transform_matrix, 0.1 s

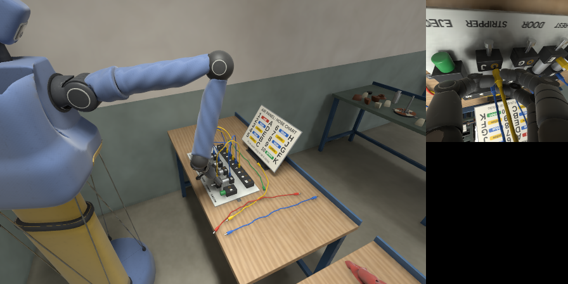R 156 -796 922, 42 -43 -80, 89 38 26, 3, tips 0 -15 159, 15 14 160, -15 8 158. Base. Camera -802 -739 1847, 82 -3 -57, -5 -100 -2
matrix: -0.197 0.888 0.416 0.156 0.817 0.383 -0.431 -0.796 -0.542 0.255 -0.801 0.922; gripper: 0.003; thumb: 0.000 -0.015 0.159; index: 0.015 0.014 0.160; middle: -0.015 0.008 0.158
base: 0.000 0.000 0.000

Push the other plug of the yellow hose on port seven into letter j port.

matrix: -0.197 0.888 0.416 0.156 0.817 0.383 -0.432 -0.796 -0.543 0.254 -0.801 0.921; gripper: 0.000; thumb: 0.000 -0.005 0.154; index: 0.015 0.001 0.153; middle: -0.015 0.003 0.156
